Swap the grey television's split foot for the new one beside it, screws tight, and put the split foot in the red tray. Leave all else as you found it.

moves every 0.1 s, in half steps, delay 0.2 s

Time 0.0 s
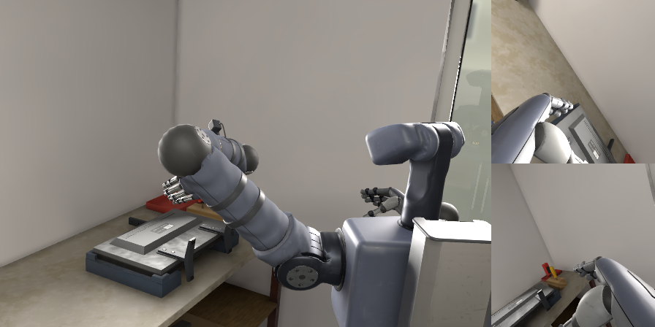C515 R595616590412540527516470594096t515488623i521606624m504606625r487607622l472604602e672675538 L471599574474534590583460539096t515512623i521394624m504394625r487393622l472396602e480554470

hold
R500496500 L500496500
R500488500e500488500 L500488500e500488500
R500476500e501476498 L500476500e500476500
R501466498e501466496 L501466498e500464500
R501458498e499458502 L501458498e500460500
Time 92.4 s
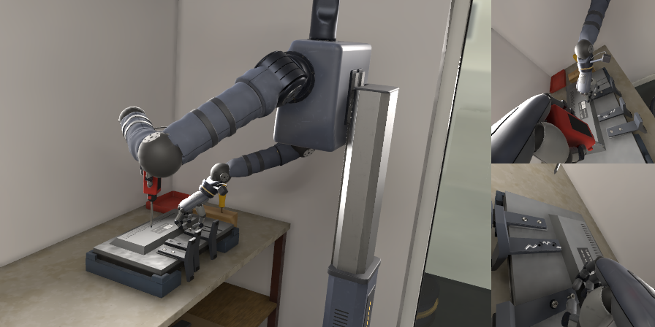C515 R467672657500600500404500471007t517531606i518563608m506543572r490541563l479539558e560598691 L444613605501600502478502402036t515478624i520427625m505427625r488431622l472431609e463567508

Rr500499501
Rr500499501
hold
hold
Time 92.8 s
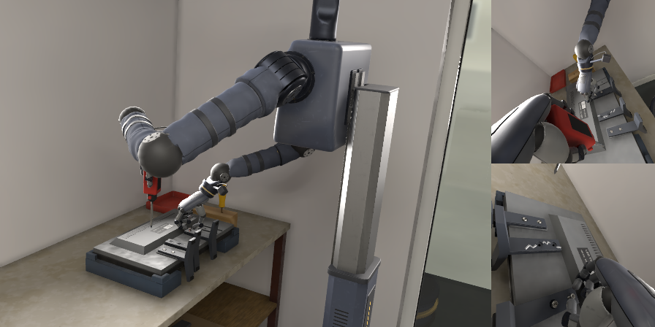C515 R467672657500600500404500471007t517531606i518563608m507543574r490541565l479539559e560598691 L444613605501600502478502402036t515478624i520427625m505427625r488431622l472431609e463567508

hold
hold
hold
R500468500497502501500t500496500i500504499
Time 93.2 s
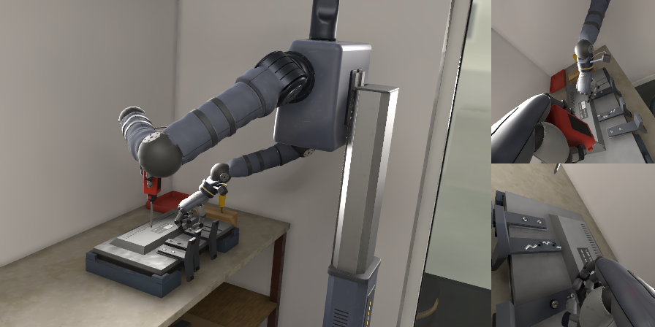C515 R467672657500600500404500471007t517531606i518563608m507543574r490540566l479539559e560598691 L444613605501600502478502402036t515478624i520427625m505427625r488431622l472431609e463567508

R502438501495504503500t499489501i498512500
R501432503484510503500t497484505i497520507
R503440503473516506500t498483513i498523517
R503444505470518507500t500479516i499519515
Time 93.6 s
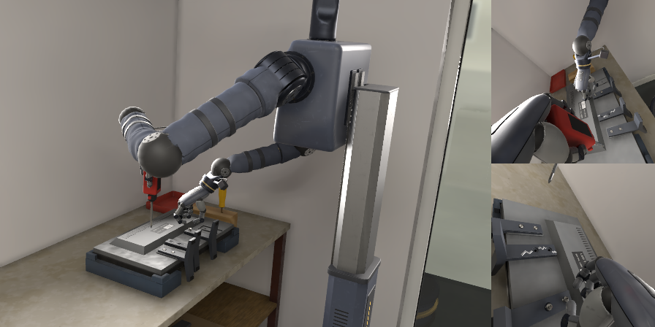C515 R467665657499600499404499473014t517526607i517568608m506543574r490540566l479539560e562597693 L444613605501600502478502402036t515478624i520427625m505427625r488431622l472431609e463567508

R503446505470520507500t501485511
R501446504468520508500 L502498507500494500500
R501446503468520508500 L503498516500484500500
R503448505468520508500t500499500 L504498525500476500500
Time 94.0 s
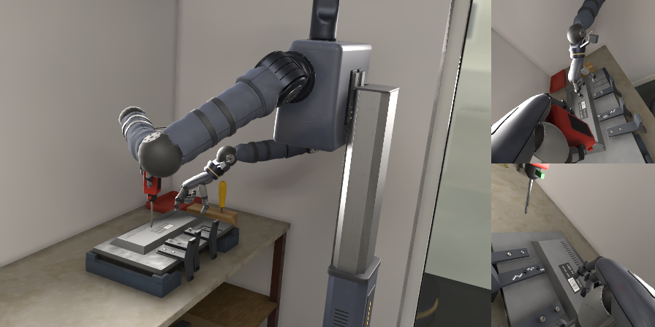C515 R467652657493597478401490487052t516502623i515594625m506543574r490540566l479539560e569595697 L444613605501600502478502402036t515478624i520427625m505427625r488431622l472431609e463567508

R503448505468520506500t499499500 L505498529502472501500
R503448505470520507500 L506498532502472501500
R501448503470518509500 L506498534500470500500
R503448503468518508500 L506498532500470500500t502471491i501517496m499509498r500505498
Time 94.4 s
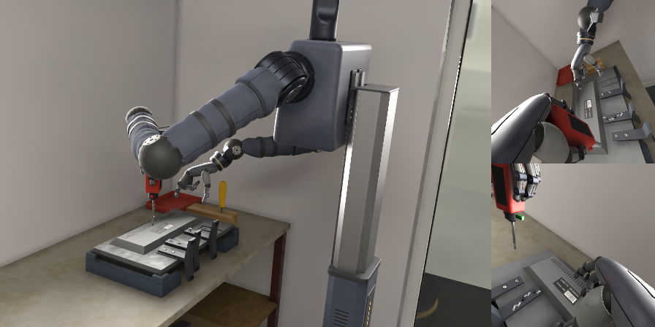C515 R467642657484590460401484503053t516500624i515594625m506543574r490540566l479539560e576595699 L444613609501600502491502400036t515478624i520427625m505427625r488431622l472431609e463569510

R503450503468520508500 L506500532500470500500
R502456501468520506500 L506500532500470500500
R499462496470520507500 L506498532499470502500
R492476491470520509500 L506498532499470502500
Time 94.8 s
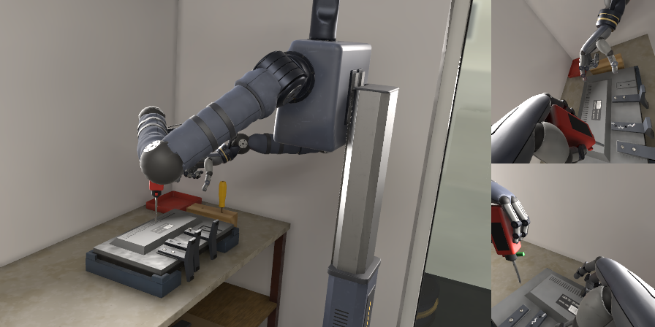C515 R467629657470575441405481524054t515499624i515594625m506543574r490540566l479539560e583595698 L445613617501600502517502401036t515478624i522427625m504427626r487431621l472431609e464574515

R489492488470520509500 L506498532500470500500
R488500485468520508500 L504498531500470500500
R489504484468520506500 L504500531500470500500
R487504483470520507500 L506500532502470501500
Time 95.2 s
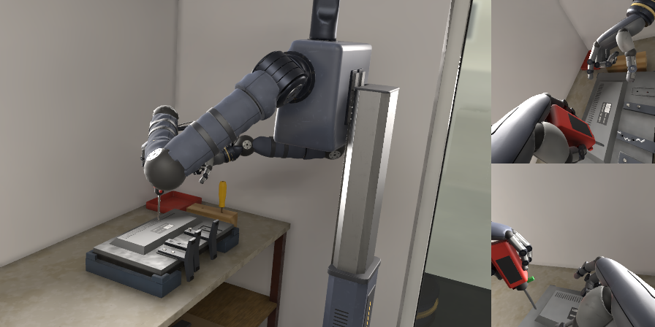C515 R465622655457558431411483542054t515499624i515594625m506543574r490540566l479539560e587599691 L446613624500600502539502408036t515478624i522427626m504427626r487431621l472431609e464580522

R487504483470520507500 L506498532501470503500
R487504483470520509500 L507498530499470502500
R487506483470518507500 L505498529500472500500
R488504485475516506500 L504498525500478500500
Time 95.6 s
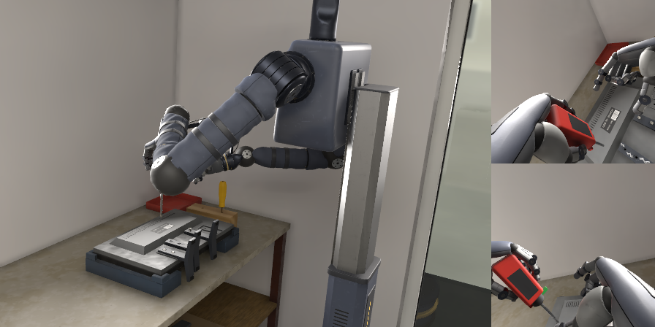C515 R462622652445541427418490556054t515499624i515594625m506543574r490540566l479539560e588605679 L447614631500600503556502418036t515478624i522427626m504427626r487431621l472431609e466586532

R491502489482512504500 L504498518500484500500
R496500492491508503500 L503498509500490500500
hold
hold
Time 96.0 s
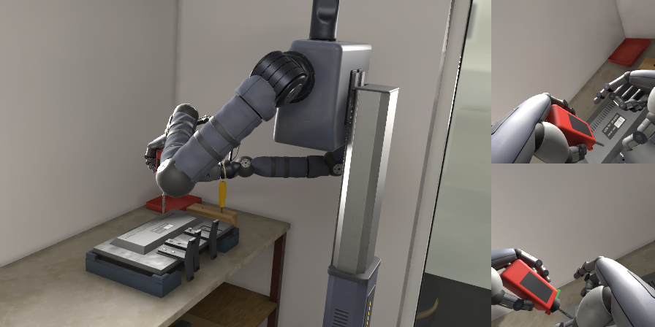C515 R458623649434522428427499568054t515499624i515594625m506543574r490540566l479539560e588608670 L448614637499600503572502431036t515478624i522427626m504427626r487431621l472431609e468589541

hold
R483504482500498500500
R464510463
R456512454500498500500
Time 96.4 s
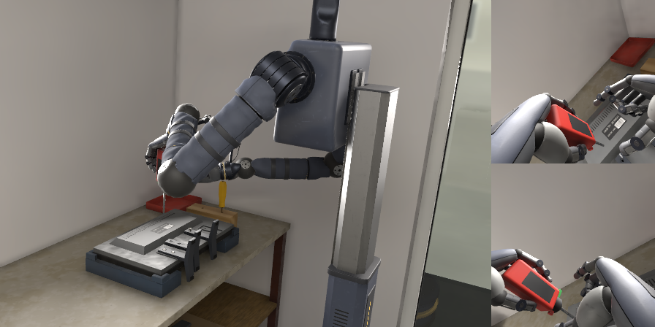C515 R458623648432521429428500569054t515499624i515594625m506543574r490540566l479539560e588608668 L448614637499600502573502432036t515478624i522427626m504427626r487431621l472431609e468590541

R458512454
R479508463
R502502475
R516500484
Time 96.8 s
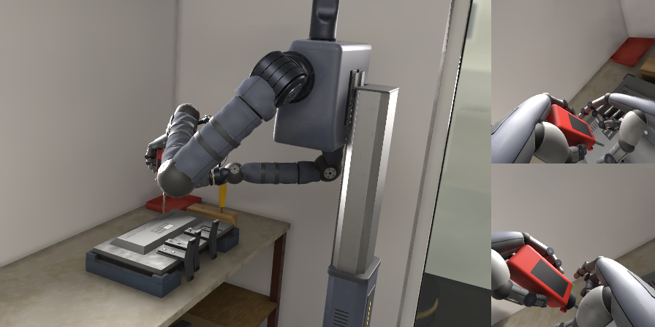C515 R449625638434521428427500568054t515499624i515594625m506543574r490540566l479539560e579610662 L448614637499600502573502432036t515478624i522427626m504427626r487431621l472431609e468590541

R517500487
R515500486
R515500486
R510500489 Lt500471491i498517496m501509497r501504499
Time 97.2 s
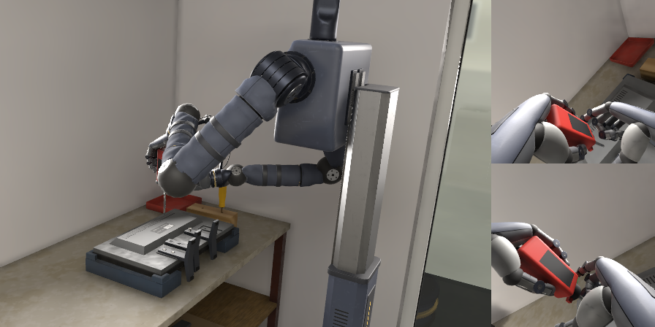C515 R451626635433521428427500568056t515499624i515597625m506543574r490540566l479539560e580611657 L449614637499600502573502432036t515478624i522427626m504427626r487431621l472431609e468590541

hold
Ri501496501
Ri501495501
R501500503t500504500i500497501
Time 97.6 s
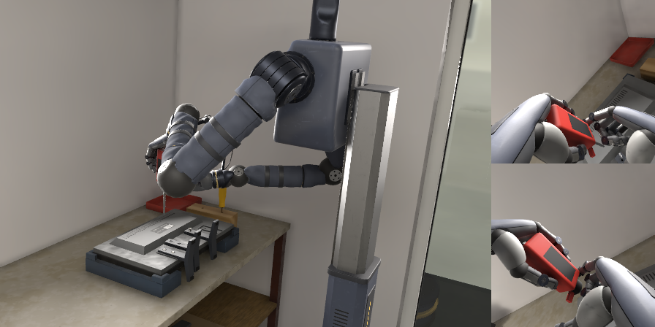C515 R453626633433521428427500568056t515499624i515597625m506543574r490540566l479539560e582611655 L448614637500600502573502432036t515478624i521427626m504427626r488431621l472431609e468590541

R493498515t500508496
R488496530t500512488i500498500
R506492544t501512484i500501500
R528490554t501509487
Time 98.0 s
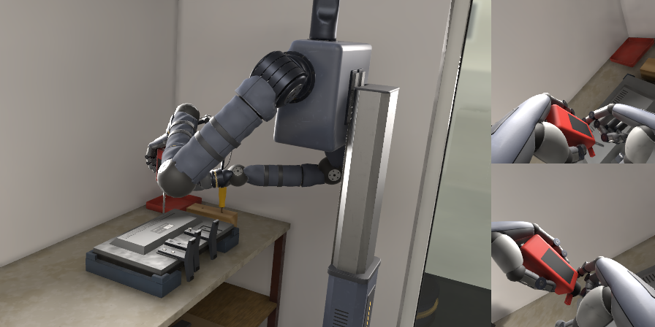C515 R452625635433521428427500568048t515506622i515595626m506543574r490540566l479539560e582611656 L448614637499600502573502432036t515478624i521427626m504427626r488430621l472431609e468590541

R542488556503498499500t501512493i500501500
R550492553507498498500t500504498i500493500
R551502538515498494500t500505499i501483501m500500498r500500498l500500498
R549512523522496492500i500495499m500500501r499500500l501500500 L501498498500502500500
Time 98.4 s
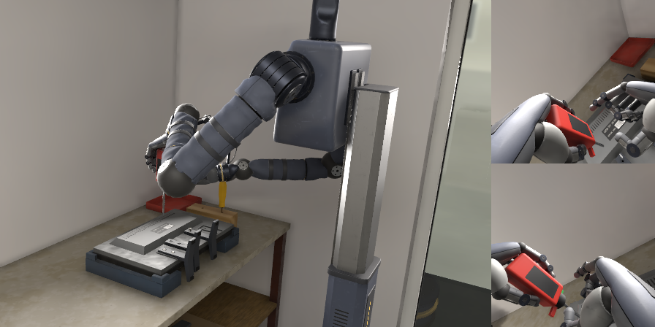C515 R457624645434522428426500568036t517519607i515596626m506543574r490540566l479539560e586609667 L448614637499600502573502432036t515478624i521427626m504427626r488430621l472431609e468590541

R546518509523494493500t500502499i500494487m500500501r500500501l500500501 L501498498500510500500
R542520506524494491500i500494482l500500501 L503498499500518500500e487486487
R541520503524494491500i501492485 L504496501500526500500
R543520504524496491500t500499500i501491493 L506496502500532500500
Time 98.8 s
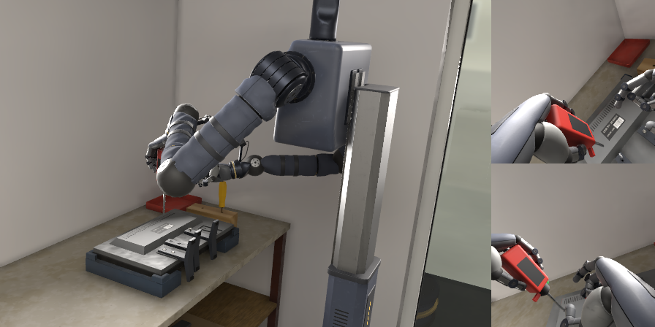C515 R469627652438537431424493565024t516523606i515582618m506543574r490540566l479539560e596605672 L448614637499600502570502428036t515478624i521427626m504427626r488430621l472431609e468589541

R543520504524496491500i501491499 L506496500500532500500
R542520501522496492500t501503499i501496498m500500499r500500499l500500499 L508496501500532500500
R542520501522494492500t500499500i500498500m499500500r499500500l501500500 L508496501498534499500
R541520503524494491500t500501501 L506496502498534499500
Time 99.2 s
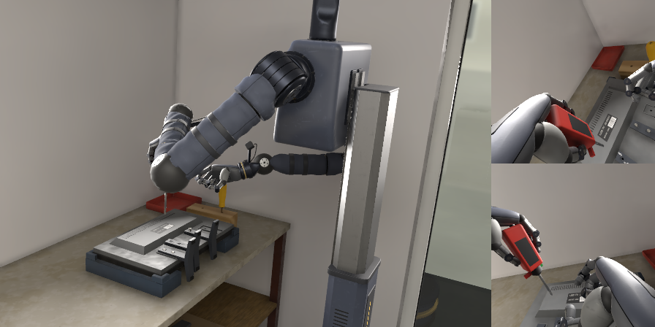C515 R478632653443553437421487560019t517523606i517570608m506543574r490540566l479539560e604604669 L450614637500600502551502414036t515478624i521427626m504427626r488430621l472431609e465586537

R541520503524494491500t500503500i501493499m500500499r500500499l500500499 L506496502500534500500
R542522501524496491500t500501500i500499500m501500500r501500500l500501500 L508496503500534500500
R544522502524496491500t500503499i500496499 L506496502500534500500
R540524501522496491500t500500501i499502501m500500501r500500501l500500501 L506496500501534498500
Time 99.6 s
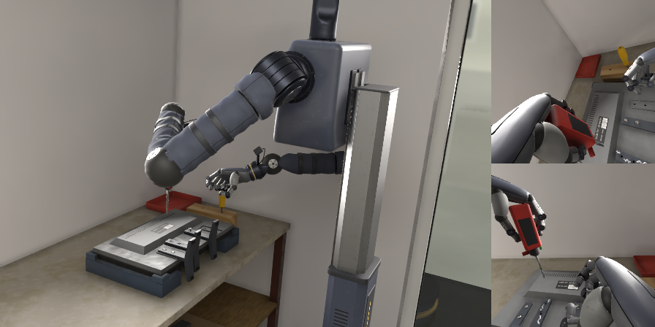C515 R486636654449565444418483555016t517525606i517568607m506543574r490540566l479539559e611601668 L451613638500600501530501405036t515478624i521427626m504427626r488430621l472431609e462582535

R529538495520496492500i500502501 L506496500501532498500
R516554489517496493500 L506498502500532500500
R501560484511496497500t500499500 L506498502500532500500
R487556481504498499500 L506496502500532500500
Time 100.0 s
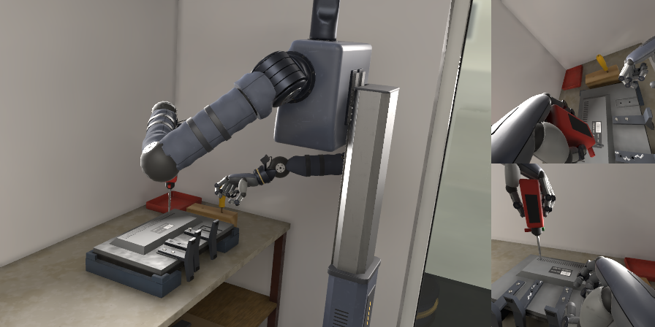C515 R495645654455578456415479549015t517526607i517568608m506543574r490540566l479539560e616599664 L453613638501600501502501400036t515478624i521427626m504427626r488430621l472431609e459579535

R484546484 L504496501498526499500
R487534487 L504496501498520499500
R494518494 L504498499500512500500
hold
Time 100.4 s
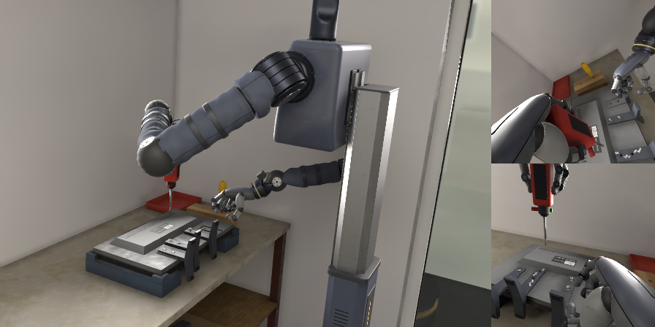C515 R493656650457580458414478547015t517525607i517569608m506543574r490540566l479539560e612602660 L453613638501600500481500402036t515478624i521427626m504427626r488430621l472431609e457576538

hold
hold
R491516490
R483530482
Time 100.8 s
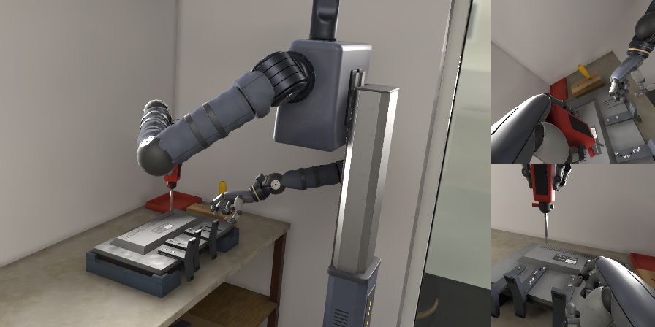C515 R492658650457580458414478547016t517525607i517569608m506543574r490540566l479539560e611603660 L454613638501600500477500403036t515478624i521427626m504427626r488430621l472431609e457576538

R483530482
R487522487
R491516490
R494514492
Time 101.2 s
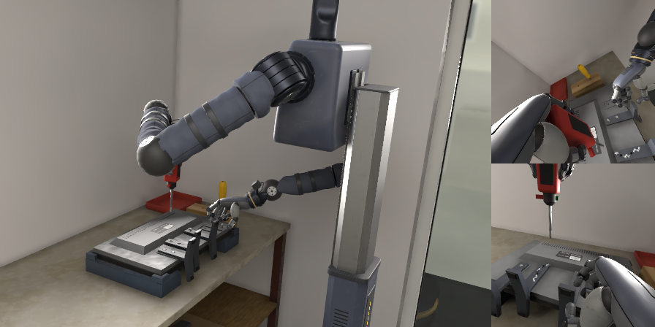C515 R489663647457580458414478547016t517525607i517569608m506543574r490540566l479539560e607605657 L454613638501600500477500403036t515478624i521427626m504427626r488430621l472431609e457576538

R497508495500502500500
hold
hold
Rt501504500i500496500
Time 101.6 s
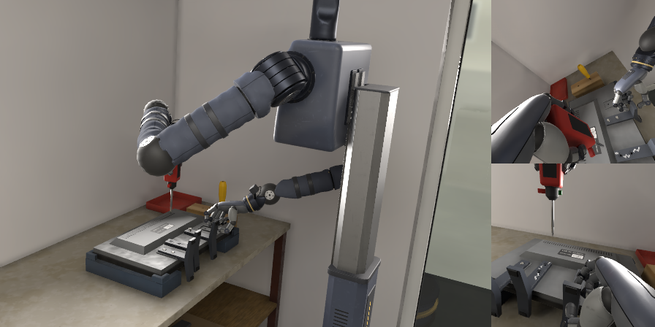C515 R488666645456580459415478547016t517525607i517569608m506543574r490540566l479539560e605606656 L454613638501600500477500403036t515478624i521427626m504427626r488430621l472431609e457576538

Rt501505500i500495500
Ri501495500
Ri501495500
Rt500501500i501495500 Lt501471491i500518495m500510497r500503499
